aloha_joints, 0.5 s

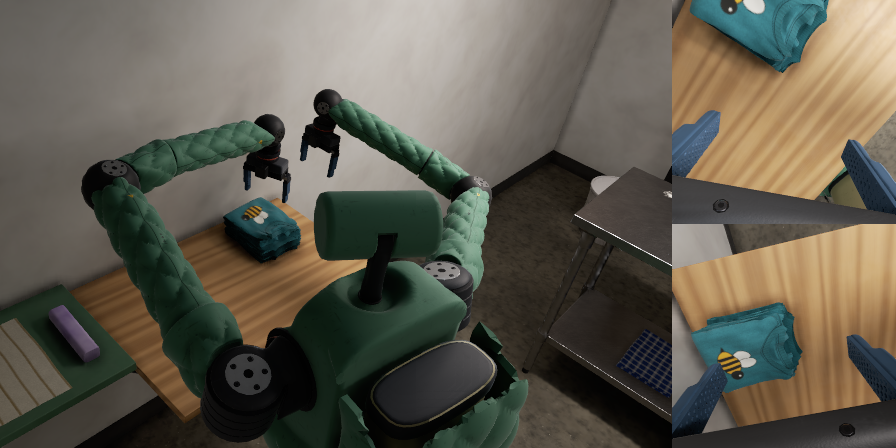R joints 76 59 -62 92 87 -104 -69, 815 -471 1131, -1 7 -100, -98 -18 0, 109. L joints 102 5 -97 85 -79 81 -161, 758 -247 1130, 3 -6 -100, -86 -51 0, 110. Torso joints 724. Camera -486 617 2153, 59 -55 -59, -60 -79 13
[1.778, 0.086, -1.696, 1.476, -1.383, 1.413, -2.802, 1.00, 1.327, 1.036, -1.087, 1.613, 1.515, -1.816, -1.207, 0.99, 0.724]

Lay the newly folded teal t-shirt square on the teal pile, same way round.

done
